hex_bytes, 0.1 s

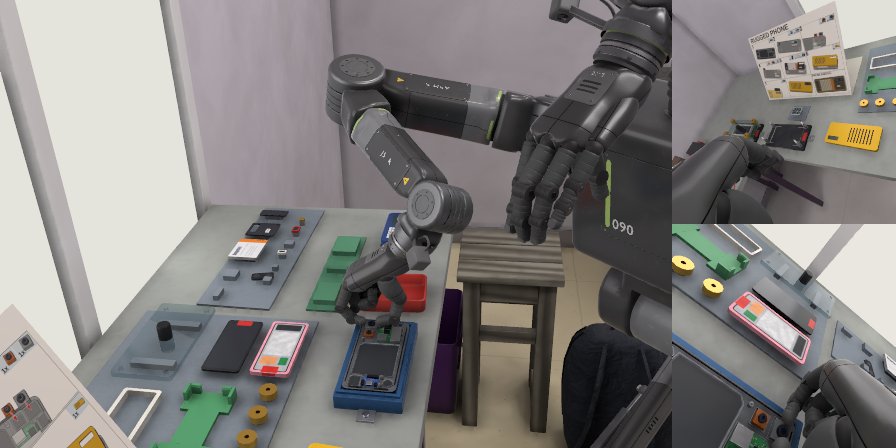R 9 635 914, 0 100 -2, -98 1 21, 6, tips 17 32 107, 18 60 108, 6 45 63, -10 43 56, -22 42 51. L 199 317 643, 0 100 0, 84 0 55, 96, tips 15 12 123, 21 -106 124, 4 -106 125, -13 -107 122, -28 -104 102. Base. Camera 660, -3 45 89, 100 7 0

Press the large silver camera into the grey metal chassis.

8027FD7EE800800800FFF800800800800800800800800800800800800800800800800800800800800800000800800800800800800800800800800800800800800800800800800
